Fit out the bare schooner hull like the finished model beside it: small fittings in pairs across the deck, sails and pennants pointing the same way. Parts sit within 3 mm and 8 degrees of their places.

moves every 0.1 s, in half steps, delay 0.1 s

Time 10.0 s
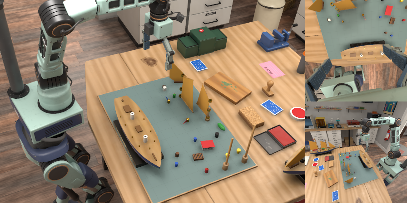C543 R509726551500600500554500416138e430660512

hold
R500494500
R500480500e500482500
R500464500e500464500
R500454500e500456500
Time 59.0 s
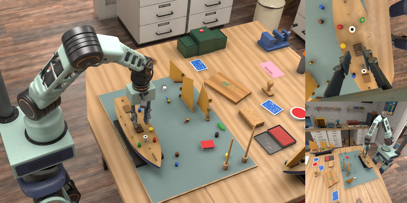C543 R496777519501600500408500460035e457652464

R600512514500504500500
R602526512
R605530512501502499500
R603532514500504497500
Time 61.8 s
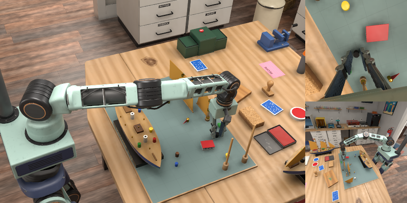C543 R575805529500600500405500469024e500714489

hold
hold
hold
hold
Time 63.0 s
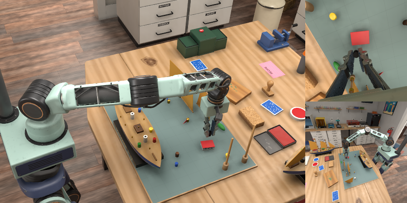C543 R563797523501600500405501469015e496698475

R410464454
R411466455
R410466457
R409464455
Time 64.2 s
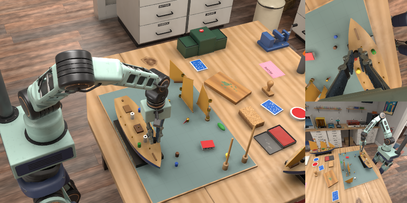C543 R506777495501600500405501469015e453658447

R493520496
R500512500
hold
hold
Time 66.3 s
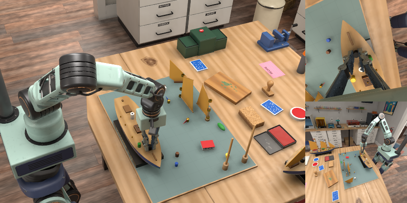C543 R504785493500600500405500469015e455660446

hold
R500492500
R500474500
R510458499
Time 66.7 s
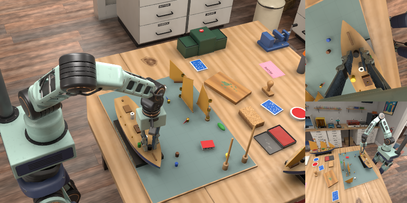C543 R504784493500600500405500469023e455659446

R528452495
R554464492
R576500489500500500500
R588538490
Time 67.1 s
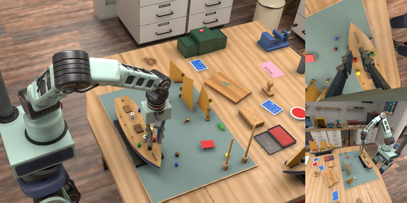C543 R510775492500600500405500469023e453658446

R585564490
R568576489
R544576493
R524566496
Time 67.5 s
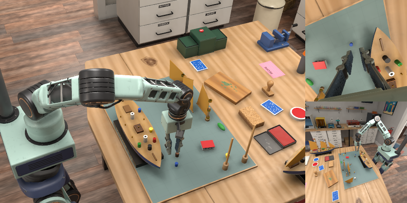C543 R527787490499600500405499469023e468671445

R510546499
R501526501
hold
hold
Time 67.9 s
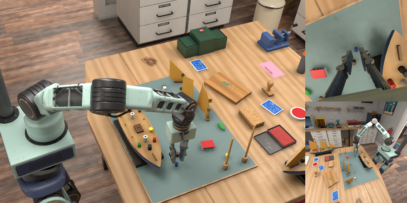C543 R530798489500600500405500469023e474678446

R499500499
hold
hold
R501516499
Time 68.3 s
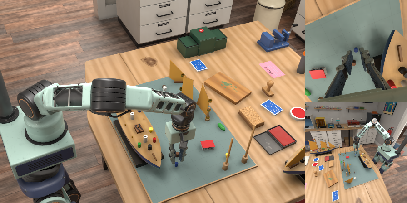C543 R530798489500600500405500469023e474678446

R501534499
R500538500
R499528501
R499514501
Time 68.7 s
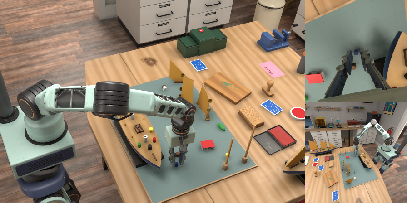C543 R530804489500600500405500469023e476681446

hold
hold
R500500500500500500477
hold
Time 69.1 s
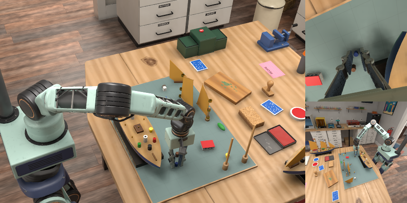C543 R530805489500600500405500469023e477682446

hold
hold
hold
hold
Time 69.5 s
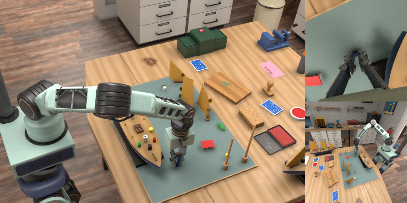C543 R530806489500600500405500469012e477682446

hold
hold
R500478500
R499454501
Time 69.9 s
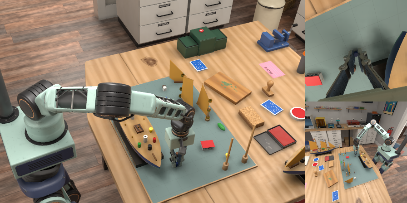C543 R530806489500600500405500469011e477682446

R490428507
R481410515
R466408528
R450420540
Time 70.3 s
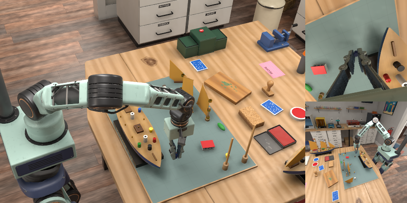C543 R528791491501600500405501469011e470673446

R436436552
R426454559
R422472563e470462527
R419484566e477468528
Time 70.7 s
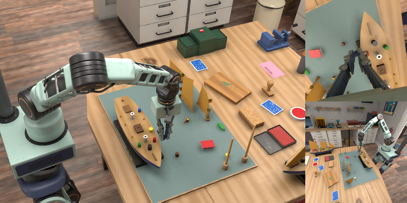C543 R515776502501600500405501469011e460660452

R416492568e481468535
R417498567e484472538
R417500567e487474541
R416500568e488476545
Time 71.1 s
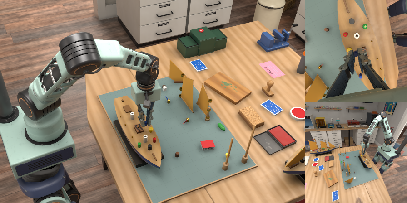C543 R497774517501600499405500469011e455653460

R417502567e491480548
R422508563e497486548
R439520549e511496543
R461532532
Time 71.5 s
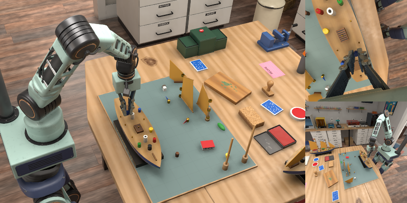C543 R479775531501600499405500469011e453648471

R481532515
R494524506
R500512500
hold
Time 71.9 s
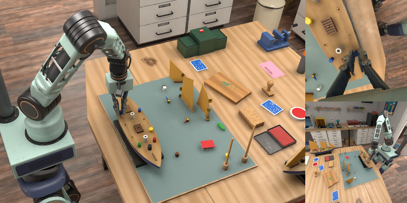C543 R474781536500600500405500469011e457649477

hold
R500500500
hold
R500506500
R500510500
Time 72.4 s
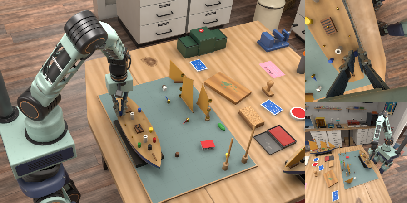C543 R474782536500600500405500469011e458649477

R500512503
R499512501
R500512500
R500510500
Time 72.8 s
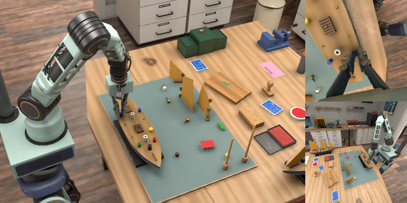C543 R474784536500600500405500469011e459650478

R500506500499500501500
hold
hold
R500500500
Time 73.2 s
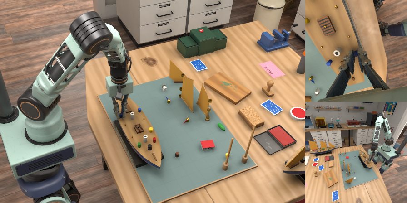C543 R474785536500600499405499469011e461651479

hold
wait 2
R500500500500500500510
hold
hold
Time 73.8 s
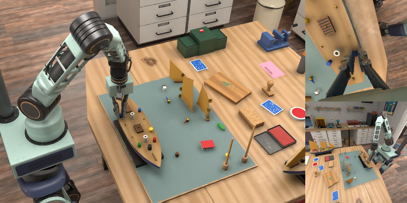C543 R474785536500600499405499469015e461651479

hold
hold
R500484500
R503464500
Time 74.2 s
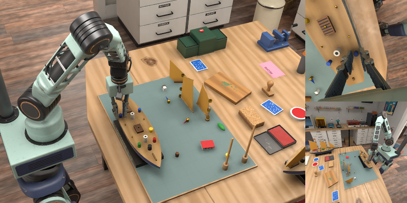C543 R474785536500600499405499469022e461651479

R525444500499500499500
R552434502496498499506
R579446506492496497500
R598470508492494497500
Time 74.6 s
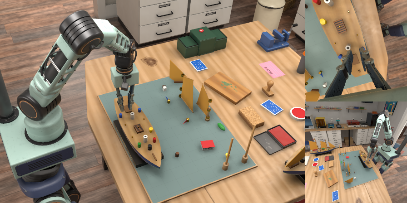C543 R481772536501600497405500468025e455648475

R607486510492494497500
R609494508490494496500
R609498508489494494500
R610500510490494493500
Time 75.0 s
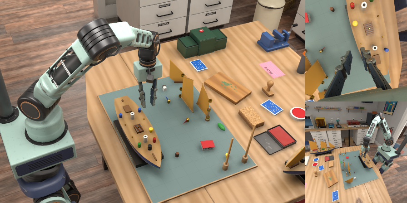C543 R504769538503599490407499464028e466655477

R610498510492494494500
R609498508492492494500
R609500508490492493500
R610498510490494493500e553564526
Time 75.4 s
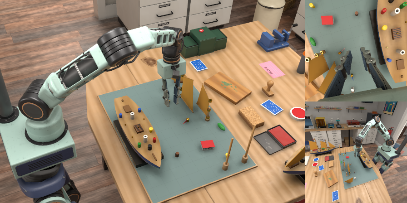C543 R528769539506598484409499459028e477665483

R610498510492494491500e552570525
R610500507492494491500e548574532
R609508508490494493500e542576546
R607518510492494494500
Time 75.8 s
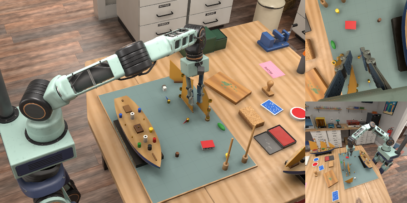C543 R552768541510597477411499455028e489680490

R602532510493494493500
R596548509492494491500
R581568508493494493500
R562586506496494493500
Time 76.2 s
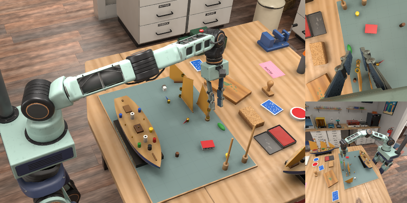C543 R573777542514595472412499452028e496698505

R540584503
R523574503497498494500
R511556503
R506536503e501528496
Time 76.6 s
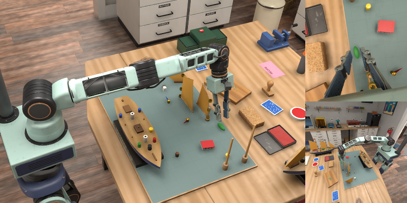C543 R581794543516594470413499450028e497715515

R501516501e503514492
Re501502496
hold
hold
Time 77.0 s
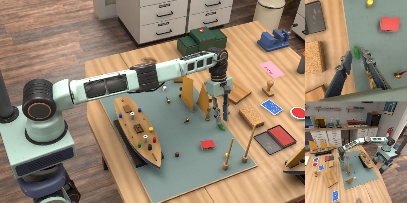C543 R581797543517594470413500450028e497719515

R500518500
R500534500501498501500
R499536501
R499528499501498499500e503500494
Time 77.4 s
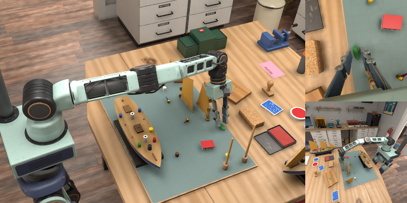C543 R581802543517594471414500449028e497721515

R497516500
hold
R500500500
R500500500500500500473
hold
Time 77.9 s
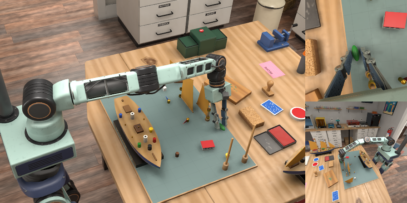C543 R581805543518594471414501449028e497721514

hold
hold
hold
hold
hold
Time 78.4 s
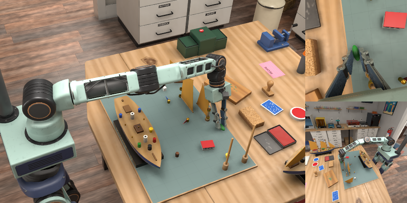C543 R581804543518594471414501449018e497721514

hold
hold
hold
hold
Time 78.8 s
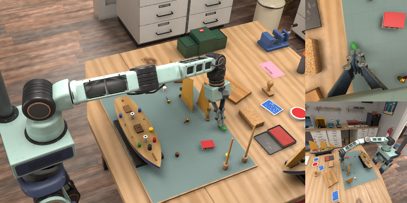C543 R580804543518594471414501449000e497720514

hold
R501502501
hold
hold
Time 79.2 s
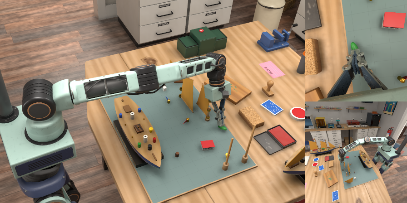C543 R581803543518594471414501449000e497720515

hold
R500500500
hold
hold
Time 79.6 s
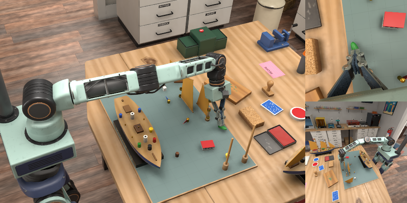C543 R580803544518594471414501449000e497720515

hold
hold
R500500500500500500528
hold
hold
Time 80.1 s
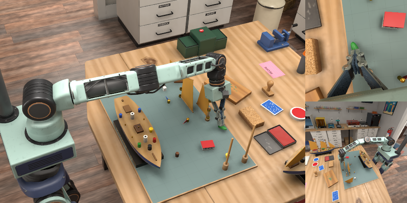C543 R580803544518594471414501449000e497720515

hold
hold
hold
R501492499
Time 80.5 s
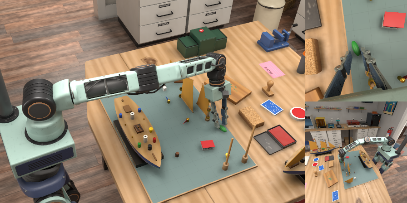C543 R580803544518594471414501449028e497720515

R501478499
R500466500
R497466500
R497476500
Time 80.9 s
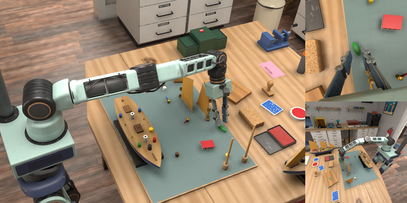C543 R581799543518594471414501449028e497718514

hold
R500498500
hold
hold
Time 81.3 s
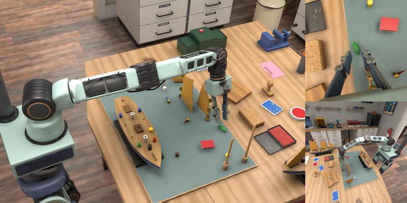C543 R580796543518594471414501449028e497715513

R503496494506496503500
R506492489513490507500
R509494483518484513500
R509502483520482514500
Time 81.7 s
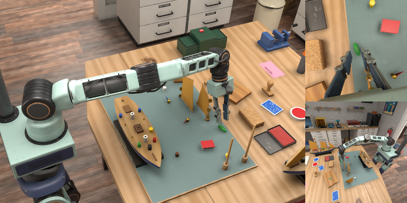C543 R581795542516596478417501444028e498714510

R506512489513488510500
R503516494
R500512500501498501500
hold
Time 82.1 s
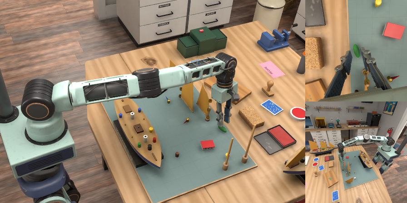C543 R582797540511598487421500438028e499717505

hold
hold
R500516500
R500532500
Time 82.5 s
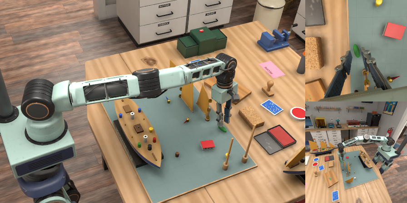C543 R582798540511599487421501438028e499717505

R500538500
R500530500e501510513
R500516500e501502513
R501502501500500500500
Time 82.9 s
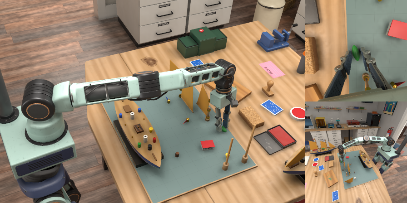C543 R582805540511599487421500438028e499720507

hold
R499500499500500500472
R500500500
hold
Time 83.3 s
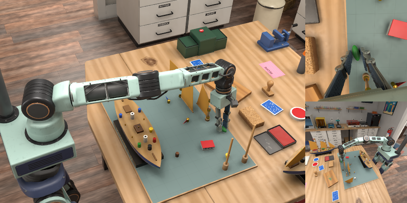C543 R582805540511599487421500438022e499720507

hold
hold
hold
hold
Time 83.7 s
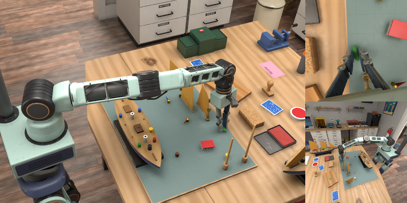C543 R582805540511599487421500438017e499720507

hold
R496488499
R489476497
R466468491500502500500
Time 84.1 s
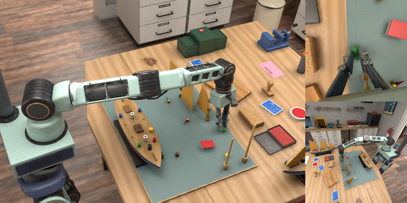C543 R582803540511598487421500438017e499719506

R441470488501506501500
R420468481501508501500
R405466478501508501500
R398464476500508503500
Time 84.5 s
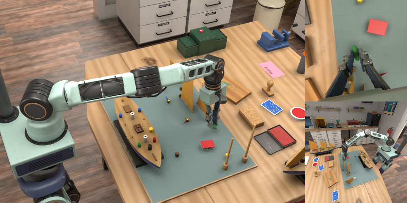C543 R568797536511598486419501441017e498704493

R398466476500508503500
R401468476500508503500
R401466476500510503500
R400466478500510503500
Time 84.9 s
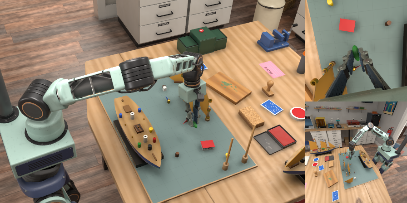C543 R546789531511598486416502446017e491686479

R401466476500508503500e454432475
R403466478499508504500
R401466479500508503500
R403466478500508503500
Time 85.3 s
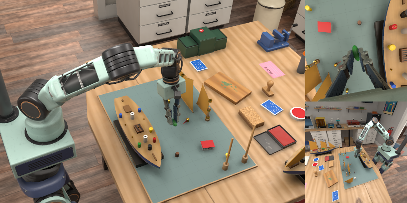C543 R524782526509598485413501452017e481670473

R401466476500510503500
R403468478500510503500
R404474479499508501500
R421492482499506501500
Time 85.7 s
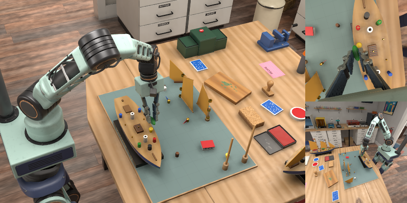C543 R503775521508598485410501457017e467657469

R444514488500504503500
R470524495
R492522500501502501500
R499514501
